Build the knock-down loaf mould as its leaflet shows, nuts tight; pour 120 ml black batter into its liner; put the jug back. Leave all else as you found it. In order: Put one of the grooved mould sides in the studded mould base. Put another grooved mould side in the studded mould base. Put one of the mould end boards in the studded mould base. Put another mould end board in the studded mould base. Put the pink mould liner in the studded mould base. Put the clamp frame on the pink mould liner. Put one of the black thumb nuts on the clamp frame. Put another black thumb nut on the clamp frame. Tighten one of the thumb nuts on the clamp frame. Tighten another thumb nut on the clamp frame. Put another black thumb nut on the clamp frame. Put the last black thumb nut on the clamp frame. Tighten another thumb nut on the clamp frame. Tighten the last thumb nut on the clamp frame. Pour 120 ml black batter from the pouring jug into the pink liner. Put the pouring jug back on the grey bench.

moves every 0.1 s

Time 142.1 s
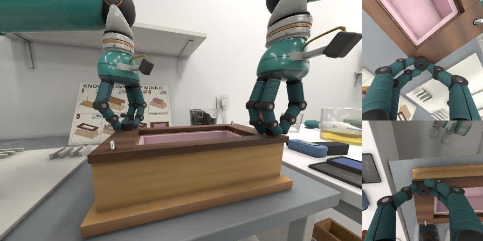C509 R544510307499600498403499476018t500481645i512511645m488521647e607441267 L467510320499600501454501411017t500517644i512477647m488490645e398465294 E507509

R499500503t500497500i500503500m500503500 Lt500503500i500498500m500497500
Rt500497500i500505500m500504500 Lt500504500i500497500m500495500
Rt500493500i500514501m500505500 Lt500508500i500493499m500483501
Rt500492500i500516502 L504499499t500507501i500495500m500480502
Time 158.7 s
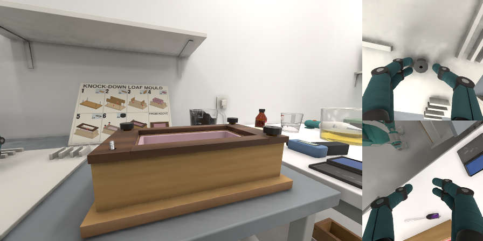C509 R594495257500600501533499595040t500471645i512528646m488528647e632449193 L383535317500600500460500592040t500529645i512472647m488472647e364453248 E507509

Lt500491500i500505500m500505500
Lt500496500i500505500m500505500
Lt500496500i500505500m500505500
Lt500496500i500505500m500505500
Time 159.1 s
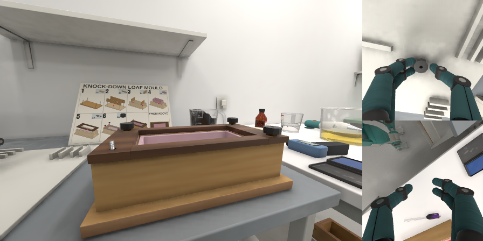C509 R594495257500600501533499595040t500471645i512528646m488528647e632449193 L383535317500600500460500592029t500523645i512477647m488477647e364453248 E507509

Lt500498499i500502499m500502499
Lt500490497i500507498m500507498
Lt500485494i500511496m500511496
Lt500484494i500512496m500512496
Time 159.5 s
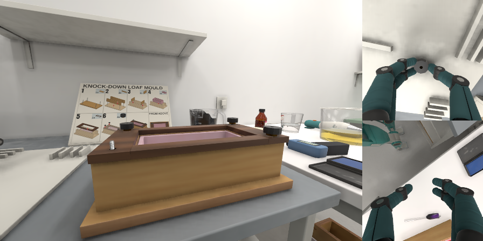C509 R594495257500600501533499595040t500471645i512528646m488528647e632449193 L383535317500600500460500592021t500519644i512480646m488481646e364453248 E507509

Lt500486495
hold
Lt500488496
Lm500511497
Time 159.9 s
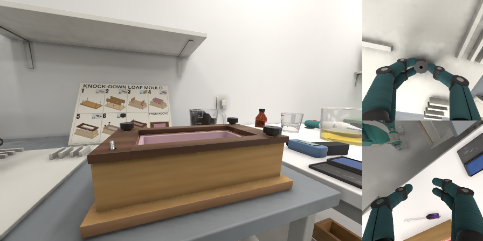C509 R594495257500600501533499595040t500471645i512528646m488528647e632449193 L383535317500600500460500592021t500518644i512480646m488481646e364453248 E507509

R499500504500499500500 L501498500t500489496i500511497m500510497
R496500525500495500500 L507485499500499500500i500510497m500509497
R492501547500491500500 L515471498t500489496i500509497
R488502557499488500500 L531466496t500490496
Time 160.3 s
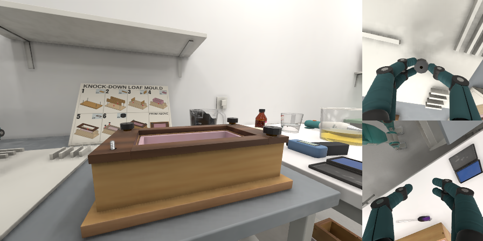C509 R592495268500600500526500597040t500471645i512528646m488528647e633447205 L386529317500600501459499591021t500519645i512481646m488481646e364451247 E507509

R485502556500488500500 L545469492m500508498
R482502553501488500500 L551471490500499500500t500490497i500508498
R480501551501488500500 L551474489500497499500
R477501549501488500500e484498553 L551477489499496499500e506499516
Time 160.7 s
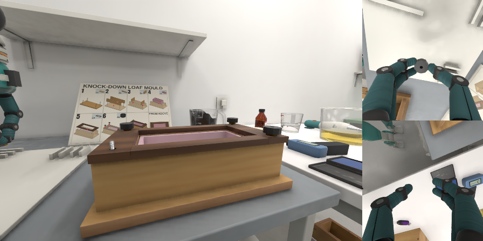C509 R583496294499600499505501600040t500471645i512528646m488528647e630445232 L409515312500600501456499590021t500519645i512481646m488481646e365451250 E507509

R473501548501488500500e480497550 L551478489499494500500t500491497
R471501545501488500500 L551479488500493500500t500492497i500507498m500507498
R468501542501488500500 L550483487500492499500m500506498
R464502540500488500500 L551485487499490499500t500493497i500506498
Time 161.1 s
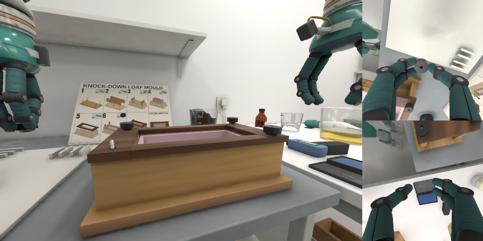C509 R570496313499600499487501599040t500471645i512528646m488528647e620445253 L431506306500600501447499585021t500519645i512481646m488481646e370450260 E507509

R462501539500488500500 L550487487499489500500
R460501537501488500500 L550489487500488500500t500493498
R457501534501488500500e460498536 L550491486500486499500
R453501532501488500500 L550493484500485499500t500492497i500507498
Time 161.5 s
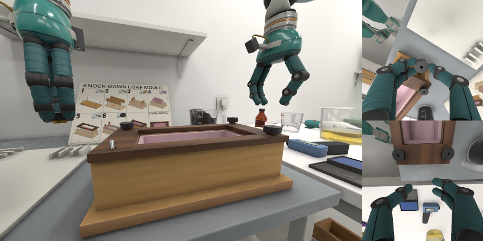C509 R552497328499600499470501595040t500471645i512528646m488528647e605446271 L453501300500600501432499573022t500519645i512481646m488481646e380450276 E507509

R452502530501489500500 L549496484500483500500t500490497m500507498e535493534
R462507521501492500500 L548499484500480500500
R475510513501494500500 L546501485500480499500
R487506507 L533505489500486499500
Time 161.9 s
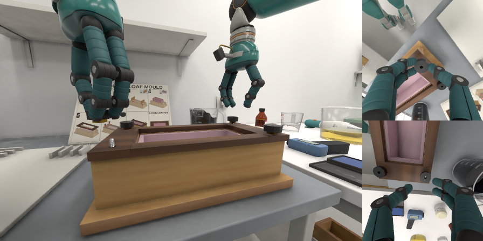C509 R537499336499600499459501591040t500471645i512528646m488528647e589447281 L473501293499600501415499552021t500519645i512481646m488481646e397447290 E507509

R494504503 L517510494500493499500t500492497
L506509498t500493497m500506498
L502505499i500506498
L501502500t500493498
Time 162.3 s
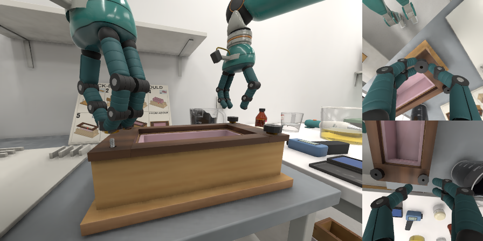C509 R536499337499600499459500591040t500471645i512528646m488528647e588448282 L476504292500600501413500549021t500519645i512481646m488481646e401448293 E507509

L500501500t500492497i500507498
R500500500500499500500
hold
Lt500491497m500507498
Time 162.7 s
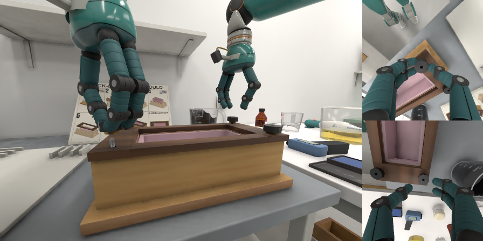C509 R536499337499600499458500591040t500471645i512528646m488528647e588448282 L476504292500600501413500549021t500519645i512481646m488481646e401449293 E507509

L500500500500499500500
hold
hold
R499505499500501500500 L499502501499502500500
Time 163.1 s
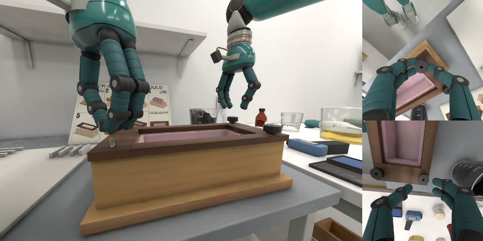C509 R536500337499600499458500591040t500471645i512528646m488528647e588448282 L476504292500600501413500549021t500519645i512481646m488481646e401449293 E507509

R498509499 L499505501498503499500
R498511499 L499507501
R498510499500501501500 L500507500500501500500
R499510499 L500508499
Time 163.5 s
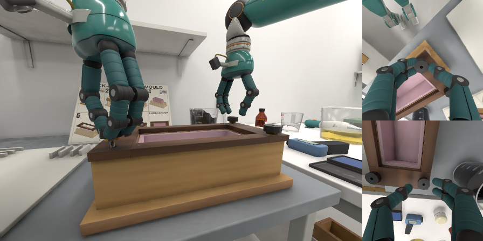C509 R535504336498600499460500592040t500471645i512528646m488528647e589450283 L476507292501600499414501551021t500519645i512481646m488481646e400450293 E507509

R500510500 L500508499
R500511500
R499510500
R500506500
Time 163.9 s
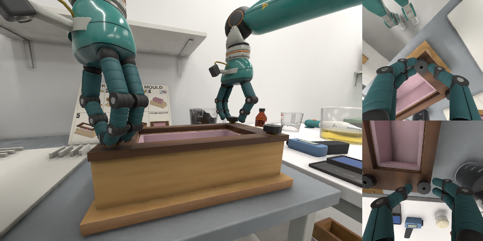C509 R535508336498600499460500592040t500471645i512528646m488528647e589452283 L476508292501600499414501551021t500519645i512481646m488481646e400451293 E507509

R500502500
hold
Rt500503500i500498500m500497500
Rt500504499i500497500m500496499
Rt500503500i500498500m500498500
Rt500505499i500497499m500496499
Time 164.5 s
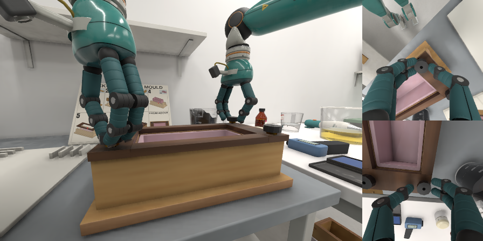C509 R535509336498600499460500592035t500473645i512526646m488525647e589452283 L476508292501600499414501551021t500519645i512481646m488481646e400451293 E507509

Rt500500501i500500501m500500501
Ri500500501m500501500
Rm500501500
Rt500499500
hold
Rt500505500i500495500m500496500
Rt500506500i500494500m500495500
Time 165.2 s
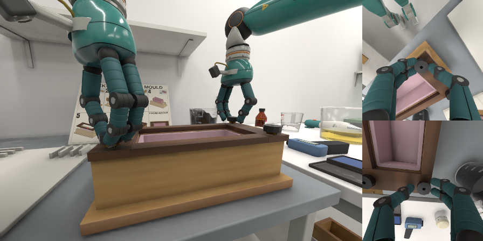C509 R535509336498600499460500592030t500476646i512523647m488523647e589452283 L476508292501600499414501551021t500519645i512481646m488481646e400451293 E507509

Rt500506500i500494500m500495500
Rt500503499i500497499m500498500
R500500500500504500500t500506498i500495498m500495499 L500501500500504500500
R500500499500524500500t500501500i500499500m500496500 L500500501500524500500
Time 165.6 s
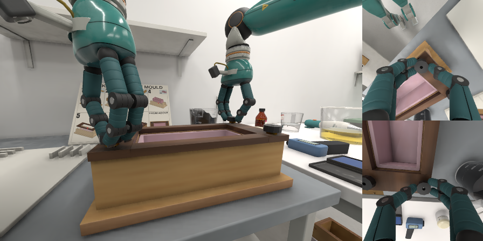C509 R535509336498600499466500594022t500481645i512518646m488521647e589452283 L476508292501600499418501557021t500519645i512481646m488481646e400451293 E507509

R499500499500546501500t500502499i500498499m500497499e500493498 L500500501500546500500
R499500500501556501500t500505499i500495499m500494498 L500501501500556500500
R499500500501559500500t500506498i500494498m500493497 L500501500500558500500e502505502
R499501500500559501500i500495499 L500500500500558500500
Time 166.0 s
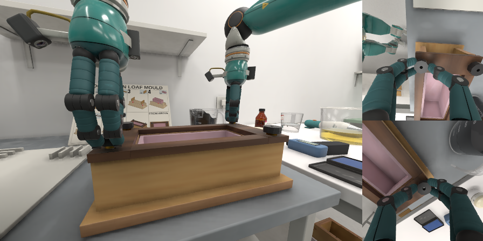C509 R535509336498600501546500589021t500482645i512518646m488522647e589450282 L476509292500600499485501599021t500519645i512480646m488481646e401455294 E507509

R499500499500558501500t500504499i500496499m500493498 L500500500500558500500
R499500499501559501500t500503499 L500501500500559500500
R499500500501560500500e496491499 L500501500500559500500
R499500500500559501500 L500500500500558500500
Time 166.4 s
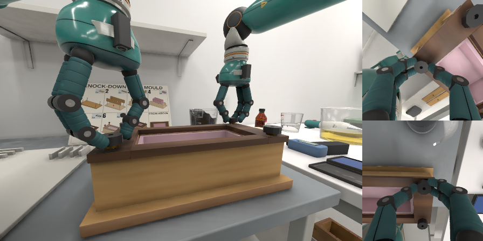C509 R534509337499600503595500533021t500482645i512518647m488521647e588447282 L476509292499600500558501582021t500519645i512480646m488481646e402458296 E507509

R499500499500558501500m500494499 L499501500500559500500e502506502
R499500499500559501500e495491499 L499501500500560500500
R499500499500559501500i500497499m500495499 L499500500500558500500t500493498m500506498
R499500500500559501500 L499500500500558500500
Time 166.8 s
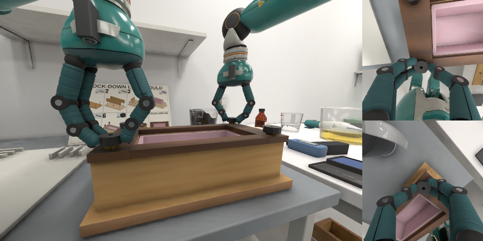C509 R535509337501600502580500440021t500481645i512518646m488520647e586444282 L477509292499600500600501498021t500519645i512481646m488481646e403461297 E507509

R499500500500558501500m500496499 L499501501500558500500
R499500500501558501500e493491500 L499501501500559500500t500492497i500506498
R499500500501559500500t500503499i500498499m500497499 L499501501500559500500
R499500500500559501500 L499501501500558499500
